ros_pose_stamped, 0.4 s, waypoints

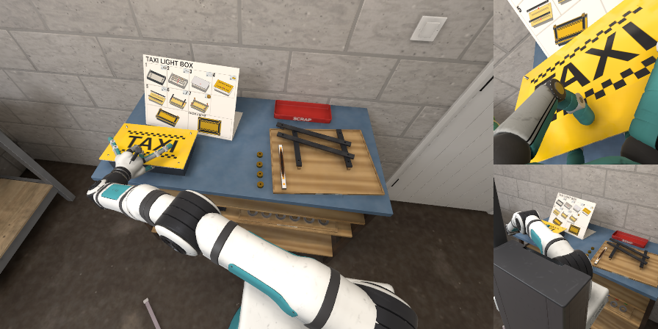R 552 669 96, 96 -1 -28, -28 0 -96, 49, tips 0 19 110, 112 -36 129, 23 31 149, -23 31 149, -115 -38 126. Base. Head 8 53. Camera 15 202 795, 59 8 -80, 14 -99 0
pose: {position: {x: 0.5521, y: 0.6690, z: 0.0965}, orientation: {x: -0.566, y: 0.567, z: -0.425, w: 0.421}}
gripper: {position: 0.0490}
thumb: {thumb_x: 0.0000, thumb_y: 0.0194, thumb_z: 0.1105}
index: {index_x: 0.1115, index_y: -0.0365, index_z: 0.1292}
middle: {middle_x: 0.0234, middle_y: 0.0314, middle_z: 0.1490}
ring: {ring_x: -0.0233, ring_y: 0.0313, ring_z: 0.1488}
little: {little_x: -0.1153, little_y: -0.0379, little_z: 0.1265}
base: {forward: 0.0000, left: 0.0000, turn_left: 0.000}
head: {pan: 0.140, tilt: 0.926}

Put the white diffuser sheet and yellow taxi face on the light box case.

pose: {position: {x: 0.5531, y: 0.6699, z: 0.0974}, orientation: {x: -0.579, y: 0.576, z: -0.408, w: 0.407}}
gripper: {position: 0.0348}
thumb: {thumb_x: 0.0000, thumb_y: 0.0222, thumb_z: 0.1059}
index: {index_x: 0.1118, index_y: -0.0362, index_z: 0.1298}
middle: {middle_x: 0.0182, middle_y: 0.0210, middle_z: 0.1459}
ring: {ring_x: -0.0181, ring_y: 0.0212, ring_z: 0.1458}
little: {little_x: -0.1160, little_y: -0.0378, little_z: 0.1261}
base: {forward: 0.0002, left: 0.0003, turn_left: 0.000}
head: {pan: 0.138, tilt: 0.926}
